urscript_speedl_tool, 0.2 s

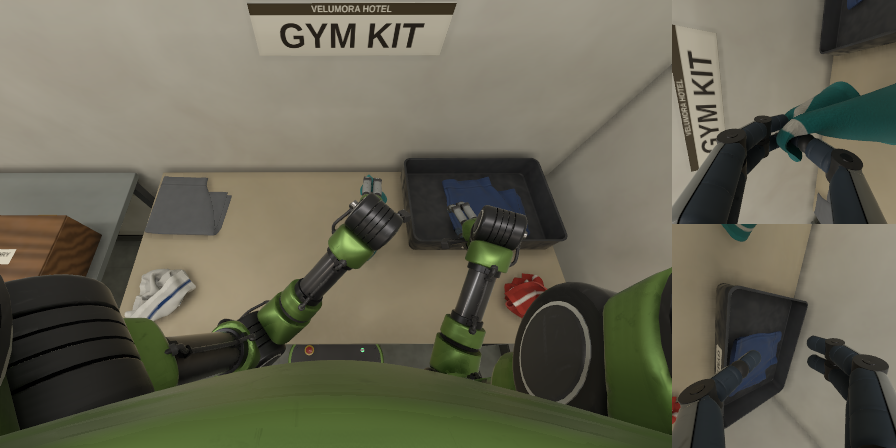R 332 698 349, -1 69 73, -32 -69 65, 50, tips 0 -34 145, 12 33 147, -12 33 147. L 84 586 386, 11 41 90, -5 91 -41, 0, tips 0 9 144, 12 -4 146, -12 -5 147. Base. Head 0 64. Camera 1028, 0 90 44, 100 0 0

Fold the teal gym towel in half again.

speedl(in_tool([0.013, -0.104, 0.049, 0.32, 0.13, -0.35]), a=5) # right
rq_move(153) # right
set_thumb([0.000, 0.000, 0.000]) # right
set_index([0.000, 0.000, 0.000]) # right
set_middle([0.000, 0.000, 0.000]) # right
speedl(in_tool([0.039, -0.005, 0.004, -0.04, -0.11, -0.03]), a=5) # left
rq_move(255) # left
set_thumb([0.000, 0.000, 0.000]) # left
set_index([0.000, 0.000, 0.000]) # left
set_middle([0.000, 0.000, 0.000]) # left
set_base([0.000, 0.000, 0.00])
set_head([0.00, 0.00])
